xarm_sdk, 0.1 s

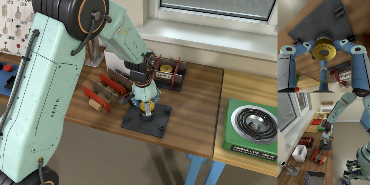R 455 60 890, 13 -2 -99, 65 75 7, 51, tips 0 -32 146, 29 17 146, -30 17 146. Base. Camera -11 -336 1624, 50 47 -73, 67 -74 -2
arm.set_servo_cartesian([455.5, 59.6, 889.8, 176.0, 6.1, 138.5])
arm.set_gripper_position(304)
arm.move_thumb(0.0, -32.0, 146.2)
arm.move_index(29.4, 16.8, 146.2)
arm.move_middle(-29.8, 17.2, 146.0)
base.move(0.0, 0.0, 0.0)

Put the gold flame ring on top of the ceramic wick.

arm.set_servo_cartesian([455.7, 59.3, 880.4, 176.0, 5.7, 138.6])
arm.set_gripper_position(215)
arm.move_thumb(0.0, -19.1, 141.8)
arm.move_index(13.0, 7.5, 140.0)
arm.move_middle(-13.1, 7.8, 140.0)
base.move(-0.2, 0.1, 0.0)
